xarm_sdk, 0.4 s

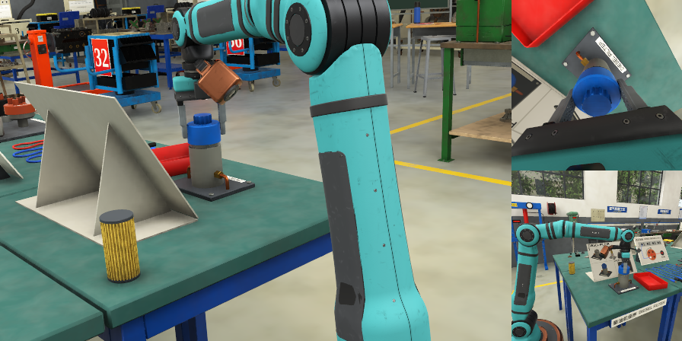R 707 -198 133, 1 0 -100, -50 -86 0, 73. Base. Camera -379 616 423, 72 -64 -28, -67 -74 -6
arm.set_servo_cartesian([706.5, -197.5, 133.0, 180.0, -0.5, -30.1])
arm.set_gripper_position(563)
base.move(0.0, 0.0, 0.0)

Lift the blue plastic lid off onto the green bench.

arm.set_servo_cartesian([697.1, -198.8, 180.6, 180.2, 0.2, -38.3])
arm.set_gripper_position(488)
